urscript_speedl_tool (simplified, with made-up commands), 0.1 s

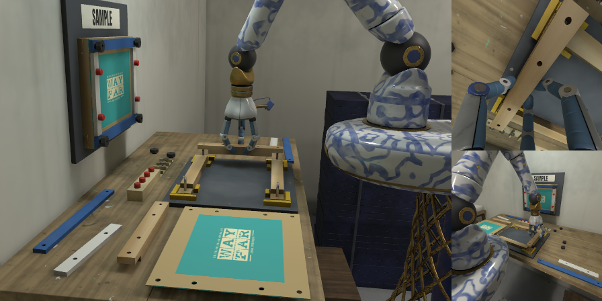R 49 323 1197, 1 100 5, -10 5 -99, 30, tips 0 -29 147, 16 13 145, -15 13 144. Base. Camera 384, 1 27 96, 100 -3 0

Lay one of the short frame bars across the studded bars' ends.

speedl(in_tool([-0.003, 0.001, 0.036, 0.00, 0.00, 0.00]), a=5)
rq_move(229)
set_thumb([0.000, 0.047, -0.017])
set_index([-0.052, -0.029, -0.029])
set_middle([0.053, -0.037, -0.020])
set_base([0.000, 0.000, 0.00])
